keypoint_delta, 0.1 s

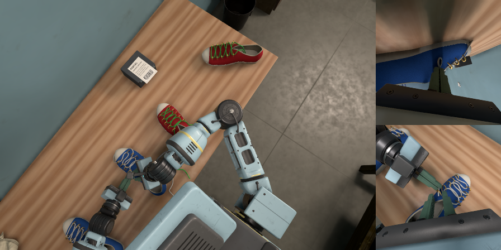R -195 1051 -7, -57 82 -8, -32 -14 94, 20. L -237 1101 -17, 34 48 81, -72 -42 55, 1. Base. Camera 1175, 1 98 19, 100 -1 0

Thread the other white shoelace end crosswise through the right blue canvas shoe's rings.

R500500500499499500500499500 L499503499506498499500493504 B500500500
